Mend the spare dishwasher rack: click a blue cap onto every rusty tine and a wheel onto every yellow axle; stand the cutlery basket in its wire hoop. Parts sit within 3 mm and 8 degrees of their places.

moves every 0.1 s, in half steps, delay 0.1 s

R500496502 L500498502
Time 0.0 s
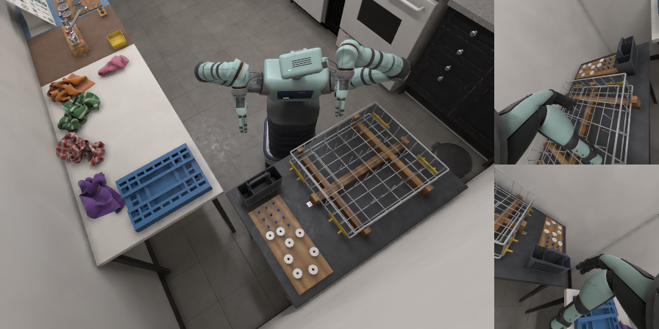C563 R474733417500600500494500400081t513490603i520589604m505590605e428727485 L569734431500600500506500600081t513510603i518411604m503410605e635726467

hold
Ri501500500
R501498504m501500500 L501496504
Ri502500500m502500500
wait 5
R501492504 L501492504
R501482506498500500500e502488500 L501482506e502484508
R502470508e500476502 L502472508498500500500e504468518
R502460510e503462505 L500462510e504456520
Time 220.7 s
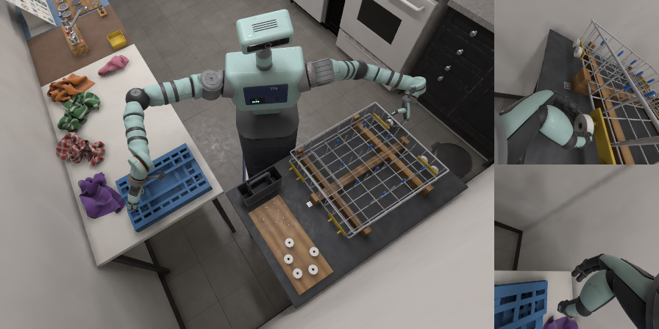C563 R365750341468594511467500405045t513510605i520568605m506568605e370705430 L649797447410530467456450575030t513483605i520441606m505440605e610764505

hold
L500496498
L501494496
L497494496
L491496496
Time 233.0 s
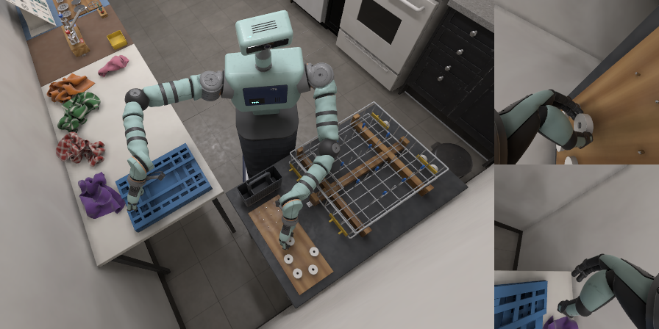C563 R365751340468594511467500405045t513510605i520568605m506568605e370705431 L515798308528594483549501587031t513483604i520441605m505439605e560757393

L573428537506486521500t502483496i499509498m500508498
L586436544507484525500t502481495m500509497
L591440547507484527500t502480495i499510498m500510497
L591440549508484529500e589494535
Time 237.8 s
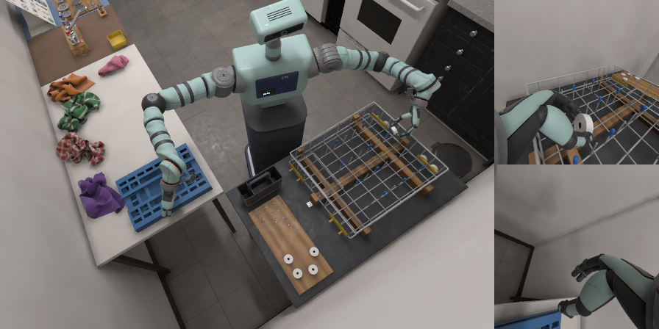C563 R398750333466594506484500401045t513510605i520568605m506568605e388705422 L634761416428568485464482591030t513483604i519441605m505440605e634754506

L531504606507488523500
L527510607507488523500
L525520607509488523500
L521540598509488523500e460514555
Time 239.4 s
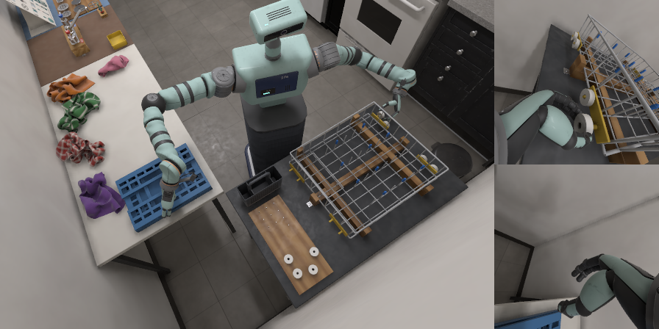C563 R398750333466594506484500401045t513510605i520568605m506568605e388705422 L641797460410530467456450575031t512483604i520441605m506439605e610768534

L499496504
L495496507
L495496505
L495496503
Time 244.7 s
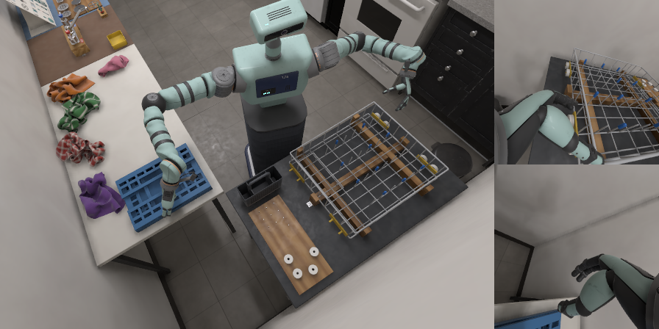C563 R398750333466594506484500401045t513510605i520568605m506568605e388705422 L639765454422552465442460571081t513511603i520413605m506411606e615753541

L464488399501504485500i500497499e548496442
L462494400501504485500e548496433
L462496400503504485500e549484431
L462494400503504485500e550472425
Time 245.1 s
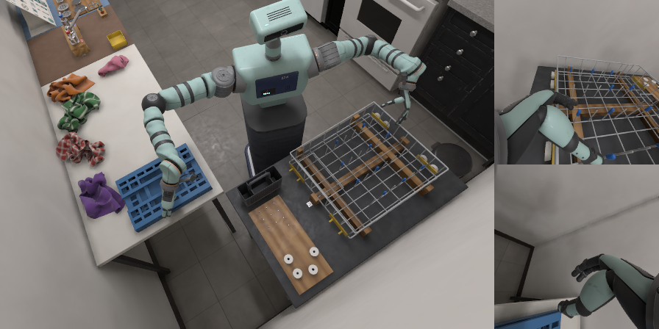C563 R398750333466594506484500401045t513510605i520568605m506568605e388705422 L630763429427562470440465572081t513511603i520412605m506411606e628748525

L461494398501504485500e548464415
L461496396501504485500e544456406
L461496396503502485500e539448398
L462494400503502485500e530444396
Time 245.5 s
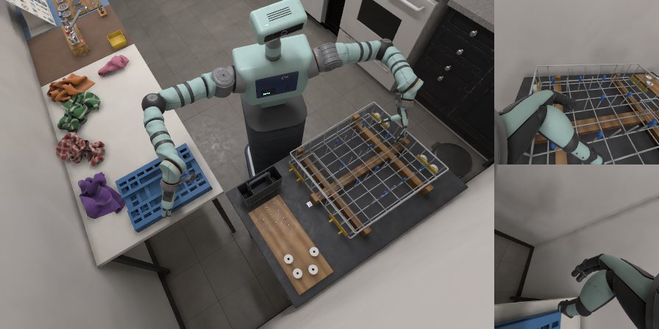C563 R398750333466594506484500401045t513510605i520568605m506568605e388705422 L623762409433569474440469574081t513511603i520411604m506411606e636742511

L464494399501504485500e520456394
L462494402501504485500e510482386
L457494405503502483500e499514380
L443496409503502483500e486536378
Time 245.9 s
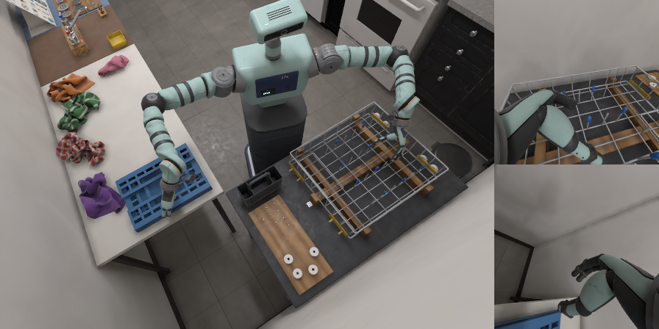C563 R398750333466594506484500401045t513510605i520568605m506568605e388705422 L615762387440577478439473575081t513511603i520411604m506411606e641732487

L430492414501504485500
L413496430501506485500
L402496448503506483500
L395494466503504483500
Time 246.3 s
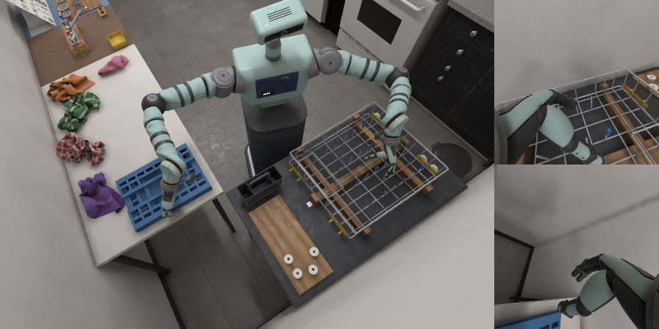C563 R398750333466594506484500401045t513510605i520568605m506568605e388705422 L601762369448584482438478576081t513511603i520411604m506411606e637739462

L391494483503504485500
L389494496503504485500
L391494503503504485500
L391494507504506487500
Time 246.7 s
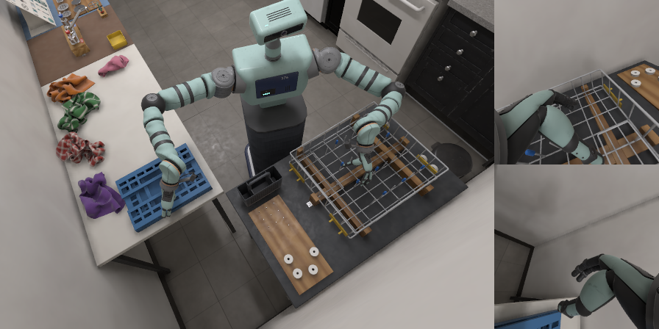C563 R398750333466594506484500401045t513510605i520568605m506568605e387705422 L578762364459590486438483577081t513511603i520411604m506411606e628738444

L389496508504506487500e436492425
L389496508503504485500e428488425
L391496507503504485500e420480428
L392496509504506487500e413474434
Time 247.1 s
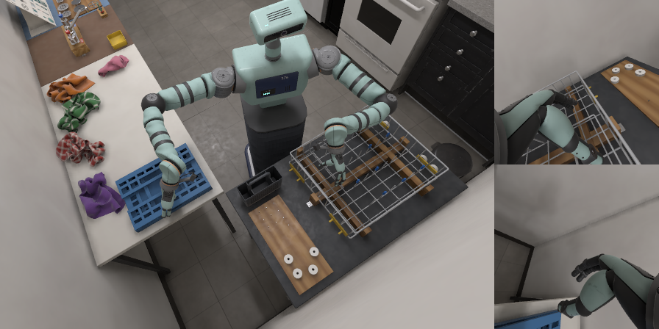C563 R398750333466594506484500401045t513510605i520568605m506568605e387705422 L554762365469594490439488579081t513511603i520411604m506411606e615735427

L392494509504506487500e406470439
L392494509506504487500e400470447
L392494509504504487500e391470454
L392496509504506487500e389472465
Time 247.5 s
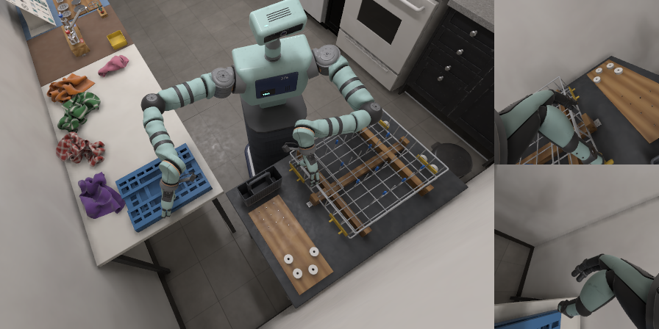C563 R398751333466594506484500401045t513510605i520568605m506568605e387705422 L530762366479598494441492580081t513511603i520411604m506411606e594728413

L394496509504506487500e385476474
L392496509504504487500
L392496509504504487500e377464496
L398498508504506487500e381470507
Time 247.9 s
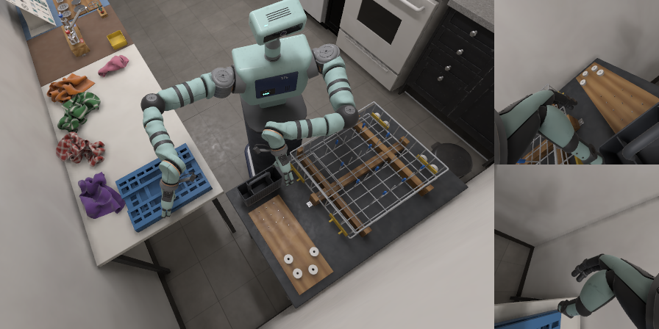C563 R398751333466594506484500401045t513510605i520568605m506568605e387705422 L506762367490600498443496582081t513511603i520411604m506411606e569722407

L408504508502506487500e385494515
L438520506500504492500
L472534504
L495524503
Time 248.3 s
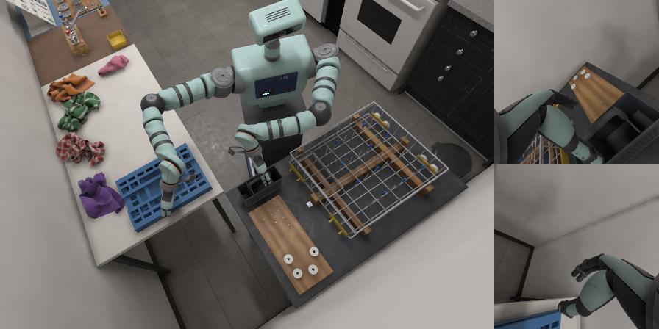C563 R397751333466594506484500401045t513510605i520568605m506568605e388705422 L486764368500600501446500584081t513511603i520411604m506411606e546719410

L503508504
hold
hold
L499516504500502500500
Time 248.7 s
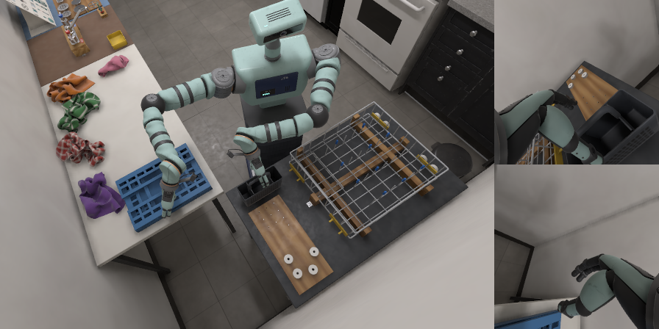C563 R398750333466594506484500401045t513510605i520568605m506568605e388705422 L485768368500600500446500584081t513511603i520411604m506411606e545721410

L499538504500506500500
L503550504e498528500
L503550504t500492502i500503501m500502500e496514503
L503546504500502500500t500490502i500505501m500504500e493506504
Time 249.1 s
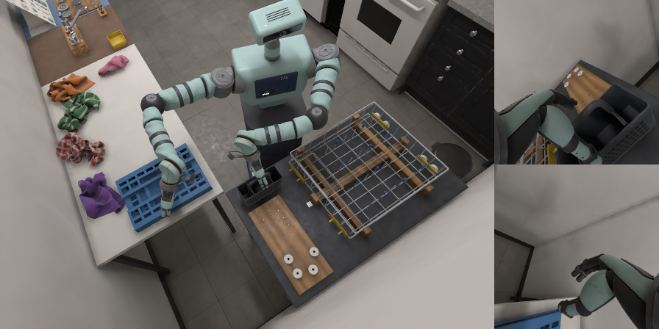C563 R398751333466594506484500401045t513510605i520568605m506568605e388705422 L485777368500600500448500586081t513511603i520411604m506411606e545726410

L501538504t500491501i500505501e493504504
L500520502t500495500i500503500m500504500e496502503
L502506502t500501500i500497499m500504500
Lm500504499
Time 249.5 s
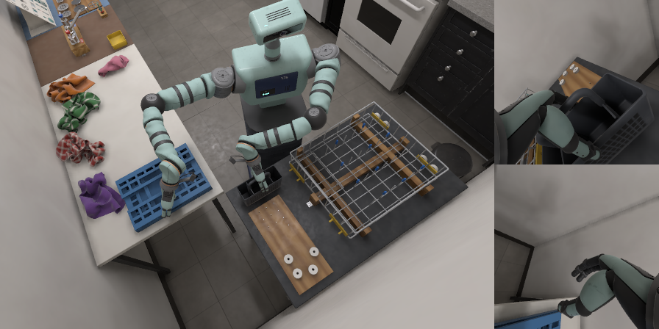C563 R398751333466594506484500401045t513510605i520568605m506568605e388705422 L485783368500600500449500586076t512504604i520416606m506415606e544726410

Lm500504499
Lm500505500
Lt500495501i501500500m500501501
Lt500488502i500503501m500504501
Lt500481502i500506502m500507500
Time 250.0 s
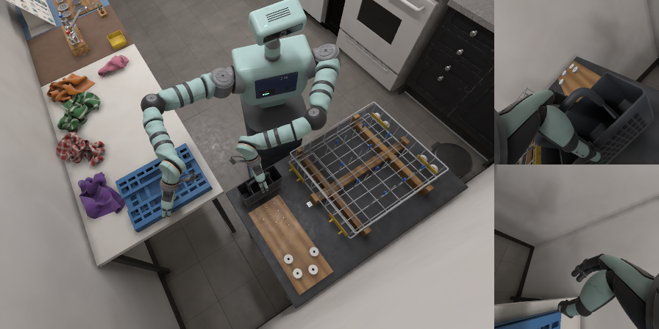C563 R398751333466594506484500401045t513510605i520568605m506568605e388705422 L485784368500600500449500586076t513506604i520415606m505419605e544726410

L503492504t500481502i500507502m500509500
L503474504t501483501e498476500
L502452502e496452501
L503430505e502444502
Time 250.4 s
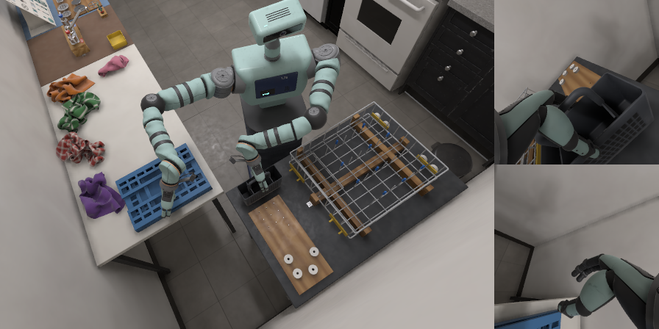C563 R398751333466594506484500401045t513510605i520568605m506568605e388705422 L485782368500600501449500586073t513502605i520416606m506418605e544724410

L506420509500502500500
L508432509500516500500
L509452506500530500500
L509462506500536500500
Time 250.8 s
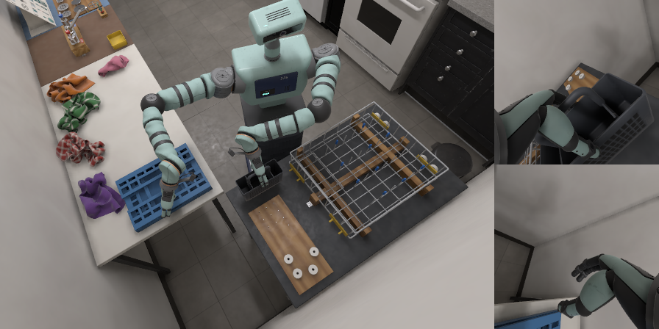C563 R397751333466594506484500401045t513510605i520568605m506568605e388705422 L486768369500600500453500589072t513502605i520416606m506419605e547713410

L511464506500536500500
L510464508500536500500
L510464510500536500500
L512464510500536500500
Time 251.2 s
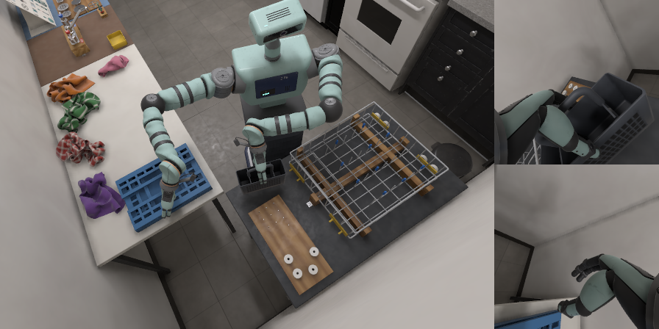C563 R398751333466594506484500401045t513510605i520568605m506568605e388705422 L487760370500600500479500598072t513502605i520416606m506419606e556711408

L512464510500534500500
L512464510500534502500
L510464508500536502500
L510464510500536500500
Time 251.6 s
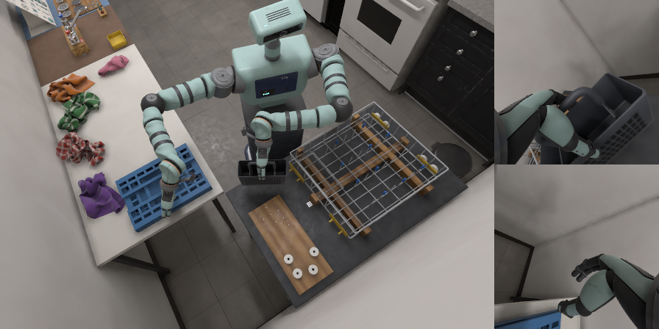C563 R398751333466594506484500401045t513510605i520568605m506568605e388705422 L490753372500600500506500600072t513502605i520416606m506419606e566711408

L512464510500536500500
L512464510500536500500
L510464510500536500500
L512464510500536500500
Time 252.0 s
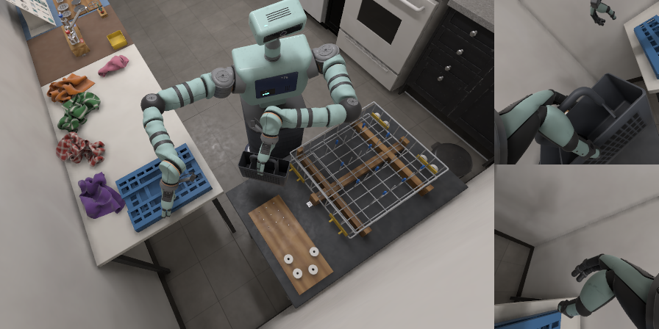C563 R398751333466594506484500401045t513510605i520568605m506568605e387705422 L492746373500600500534500594072t513502605i520416606m506419606e573713408

L512466510500536500500e516514501
L510466510500536500500e515514501
L510468508500534500500e510514500
L507478507500520500500e504510499
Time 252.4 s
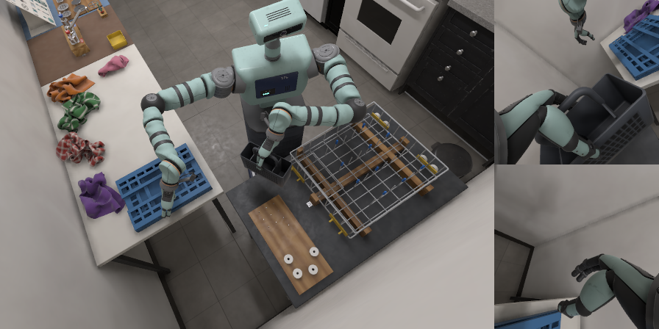C563 R398751333466594506484500401045t513510605i520568605m506568605e388705422 L494739375500600500558500581072t513502605i520416606m506419606e578715409

Le500502500
hold
L502496502500500500500
hold
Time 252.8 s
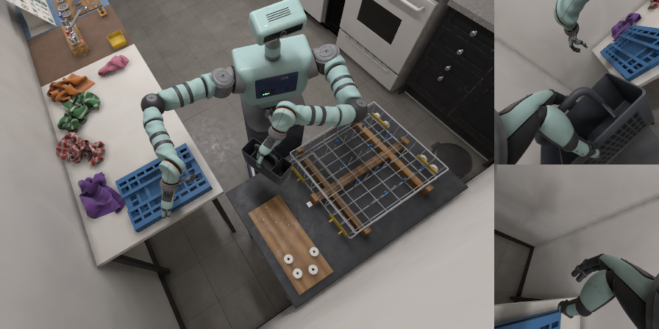C563 R398750333466594506484500401045t513510605i520568605m506568605e387705422 L494737375500600500565500576072t513502605i520416606m506419606e579716409

hold
hold
hold
L501498506
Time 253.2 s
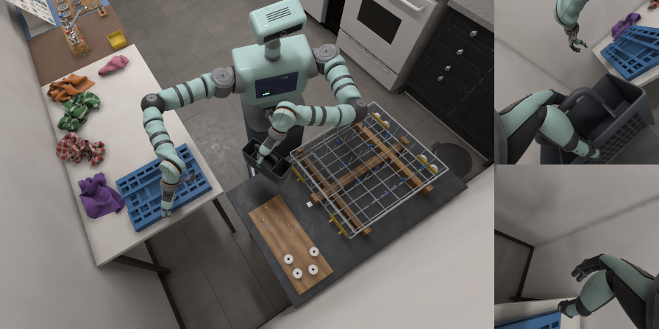C563 R398751333466594506484500401045t513510605i520568605m506568605e388705422 L494737375500600500565500576072t513502605i520416606m506419606e579716409

hold
L503496504
hold
hold
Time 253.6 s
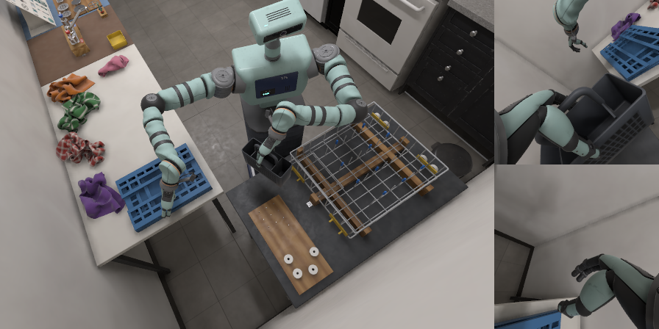C563 R398751333466594506484500401045t513510605i520568605m506568605e388705422 L494737375500600500565500576072t513502605i520416606m506419606e579716409

hold
Li498507501 B500500503
B500501511
L503496504 B501501523
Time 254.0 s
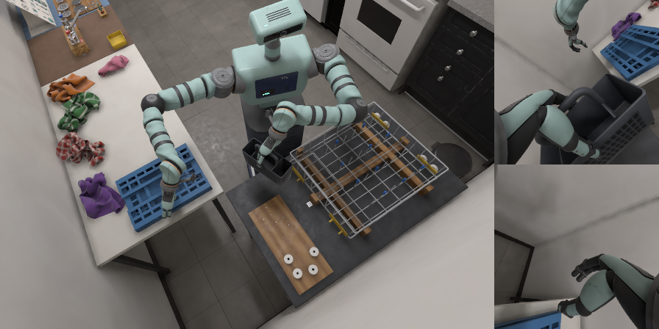C563 R399751332466594506484500401045t513510605i520568605m506568605e388705422 L495737375500600500565500576073t513503605i519416606m506419606e579716409

B502502535
B503503546
B504503555
B504503563
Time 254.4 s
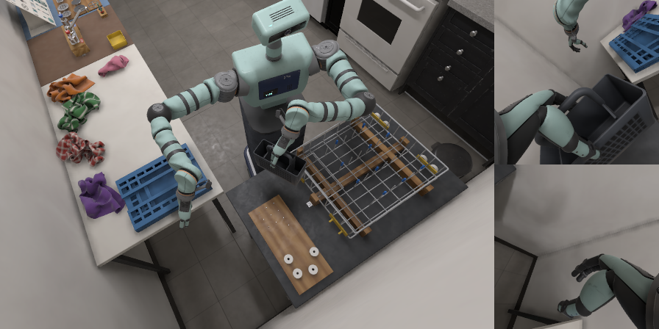C563 R419751320466594502496500400045t513510605i520568605m506568605e396705410 L509737374500600500555500583073t513503605i519417606m505420606e588716416

B504504569
B504504574
L501496506500500500500 B504504576
B505504576
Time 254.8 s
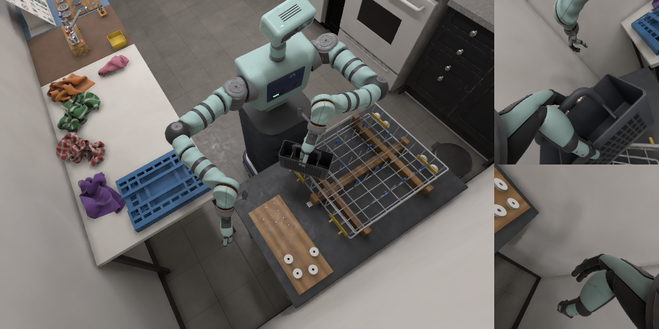C563 R458751304466594494518500402045t513510605i520568605m506568605e416705388 L535737376500600500536500593073t513503605i519417606m505420606e602716434

L501496504 B505504574
B504504571
B504504566
Lt500483501i500505501 B503503559
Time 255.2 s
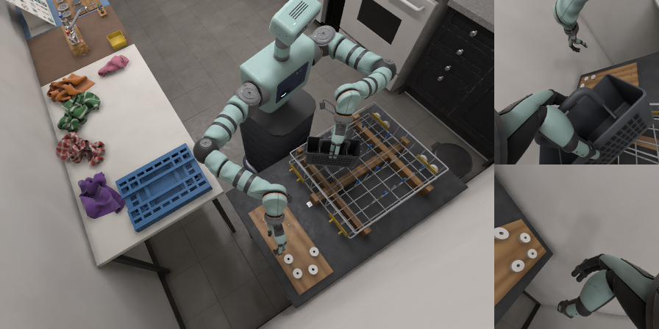C563 R503751296468594487539500408045t513510605i520568605m506568605e443705369 L562737384500600500515500599073t513503605i519417606m505420606e614716455

B503502550
B502502539
B502502528
B501501516
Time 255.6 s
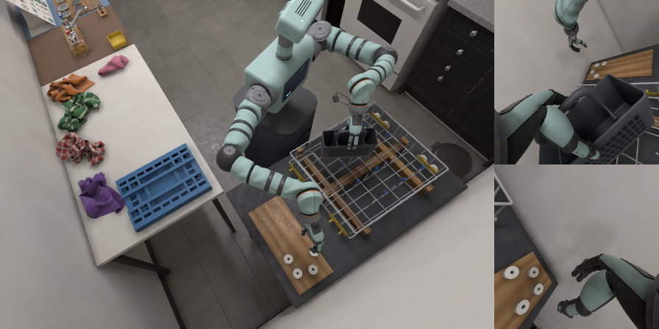C563 R530751297470594483551500414045t513510605i520568605m506568605e463705360 L576737393500600500501500600073t512503604i519417606m505420606e619716472

hold
hold
hold
hold
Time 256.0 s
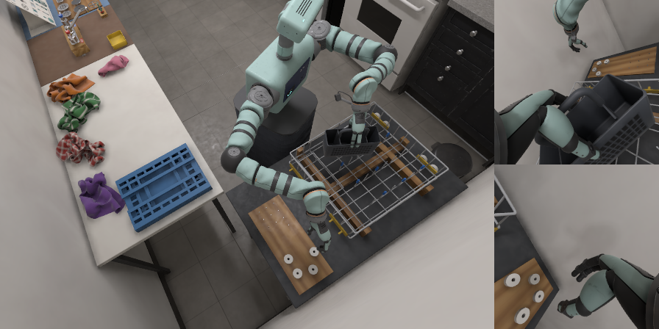C563 R534751298471594482553500415045t513510605i520568605m506568605e467705358 L578737394500600500499500600073t512503604i519417606m505420606e619716475

hold
R503514495
R503534485
R503556475
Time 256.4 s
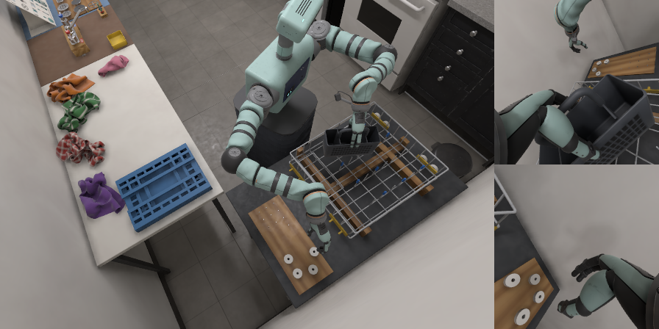C563 R534753296471594482553500415045t513510605i520568605m506568605e467705358 L578737394500600500499500600073t512503604i519417606m505420606e619716475

R504572467500502500500
R505582462
R505584464
R505584464498500498500
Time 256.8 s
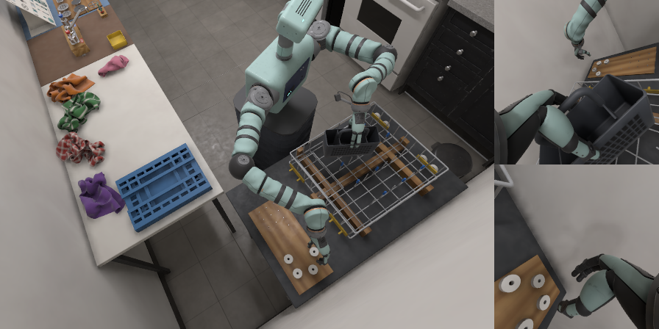C563 R535770288470594483552501415045t513510605i520568605m506568605e473712355 L578737393500600500499500600073t512503604i519417606m505420606e619716475

R505582464
R505574473
R503566483
R500554492
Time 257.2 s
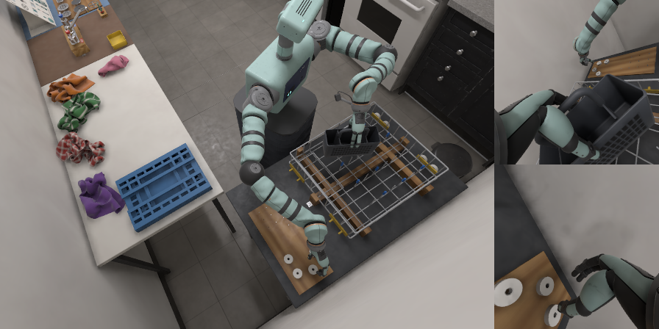C563 R536788281471594483552501415045t513510605i520568605m506568605e481722353 L578737394500600500499500600073t512503604i519417606m505420606e619716475

R500540500e524522497
R498520502498502500500
R501502504
hold
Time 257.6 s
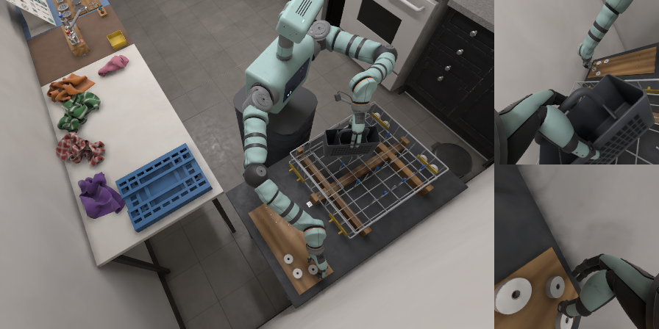C563 R536796280470594482551500414045t513510605i520568605m506568605e485727353 L578737394500600500499500600073t512503604i519417606m505420606e619716475

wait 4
R498494502
hold
hold
hold
R500504502
